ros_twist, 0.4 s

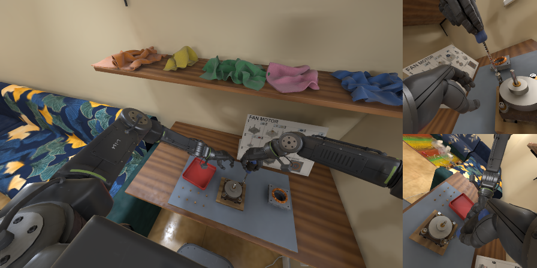R 477 -67 247, -7 -3 -100, 4 100 -4, 20, tips 13 20 104, 20 52 105, 6 53 105, -9 36 47, -18 35 43. L 520 20 141, -3 -42 -91, -52 78 -35, 26, tips 12 -20 104, 20 -59 106, 5 -58 105, -8 -34 55, -18 -33 50. Base. Camera 132 26 752, 66 23 -71, 33 -94 0

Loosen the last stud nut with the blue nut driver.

right_twist: {linear: {x: 0.004, y: 0.003, z: -0.001}, angular: {x: 0.00, y: 0.00, z: -1.67}}
right_gripper: {position: 0.005}
right_thumb: {thumb_x: 0.000, thumb_y: 0.000, thumb_z: 0.000}
right_index: {index_x: 0.000, index_y: 0.000, index_z: 0.000}
right_middle: {middle_x: 0.000, middle_y: 0.000, middle_z: 0.000}
right_ring: {ring_x: 0.000, ring_y: 0.000, ring_z: 0.000}
right_little: {little_x: 0.000, little_y: 0.000, little_z: 0.000}
left_twist: {linear: {x: 0.000, y: 0.000, z: 0.000}, angular: {x: 0.00, y: 0.00, z: 0.00}}
left_gripper: {position: 0.026}
left_thumb: {thumb_x: 0.000, thumb_y: 0.000, thumb_z: 0.000}
left_index: {index_x: 0.000, index_y: 0.000, index_z: 0.000}
left_middle: {middle_x: 0.000, middle_y: 0.000, middle_z: 0.000}
left_ring: {ring_x: 0.000, ring_y: 0.000, ring_z: 0.000}
left_little: {little_x: 0.000, little_y: 0.000, little_z: 0.000}
cmd_vel: {linear: {x: 0.000, y: 0.000}, angular: {z: 0.000}}
